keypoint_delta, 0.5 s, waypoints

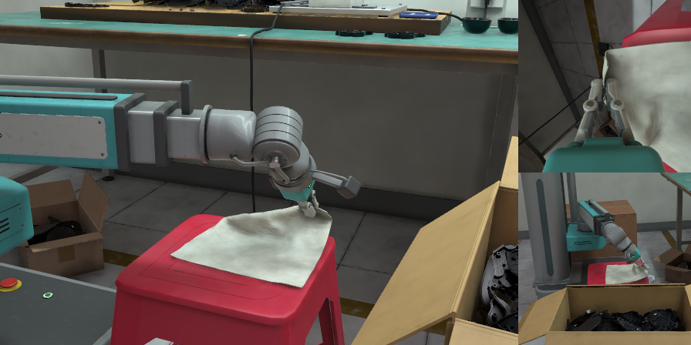R 92 360 863, 32 77 54, -37 63 -68, 2. Camera 863, 0 33 95, 100 -1 0

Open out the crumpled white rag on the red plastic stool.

R518503512491515485494507489
